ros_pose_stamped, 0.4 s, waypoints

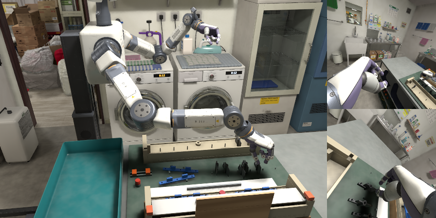R 656 -597 75, 10 -17 -98, 98 -16 13, 6, tips 15 32 125, 16 62 126, 6 44 74, -10 40 66, -22 40 59. L 622 43 374, 0 -78 -62, -98 12 -15, 8, tips 15 -30 125, 15 -63 126, 6 -43 74, -10 -41 66, -21 -39 60. Camera 215 -1324 717, 8 88 -47, 100 -10 -1
right_pose: {position: {x: 0.6557, y: -0.5975, z: 0.0752}, orientation: {x: 0.760, y: 0.642, z: -0.018, w: 0.098}}
right_gripper: {position: 0.0057}
right_thumb: {thumb_x: 0.0150, thumb_y: 0.0323, thumb_z: 0.1248}
right_index: {index_x: 0.0156, index_y: 0.0620, index_z: 0.1258}
right_middle: {middle_x: 0.0065, middle_y: 0.0441, middle_z: 0.0736}
right_ring: {ring_x: -0.0100, ring_y: 0.0405, ring_z: 0.0663}
right_little: {little_x: -0.0215, little_y: 0.0396, little_z: 0.0592}
left_pose: {position: {x: 0.6223, y: 0.0429, z: 0.3744}, orientation: {x: 0.571, y: -0.696, z: 0.337, w: 0.275}}
left_gripper: {position: 0.0081}
left_thumb: {thumb_x: 0.0148, thumb_y: -0.0303, thumb_z: 0.1246}
left_index: {index_x: 0.0151, index_y: -0.0632, index_z: 0.1256}
left_middle: {middle_x: 0.0064, middle_y: -0.0434, middle_z: 0.0741}
left_ring: {ring_x: -0.0095, ring_y: -0.0407, ring_z: 0.0659}
left_little: {little_x: -0.0211, little_y: -0.0391, little_z: 0.0595}

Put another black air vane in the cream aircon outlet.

right_pose: {position: {x: 0.6557, y: -0.5972, z: 0.0448}, orientation: {x: 0.760, y: 0.642, z: -0.018, w: 0.098}}
right_thumb: {thumb_x: 0.0148, thumb_y: 0.0319, thumb_z: 0.1248}
right_index: {index_x: 0.0156, index_y: 0.0624, index_z: 0.1257}
right_middle: {middle_x: 0.0064, middle_y: 0.0441, middle_z: 0.0731}
right_ring: {ring_x: -0.0100, ring_y: 0.0405, ring_z: 0.0659}
right_little: {little_x: -0.0213, little_y: 0.0396, little_z: 0.0592}
left_pose: {position: {x: 0.6223, y: 0.0429, z: 0.3746}, orientation: {x: 0.571, y: -0.696, z: 0.337, w: 0.276}}
left_gripper: {position: 0.0080}
left_thumb: {thumb_x: 0.0147, thumb_y: -0.0304, thumb_z: 0.1246}
left_index: {index_x: 0.0149, index_y: -0.0633, index_z: 0.1256}
left_middle: {middle_x: 0.0063, middle_y: -0.0435, middle_z: 0.0735}
left_ring: {ring_x: -0.0095, ring_y: -0.0408, ring_z: 0.0660}
left_little: {little_x: -0.0208, little_y: -0.0390, little_z: 0.0595}
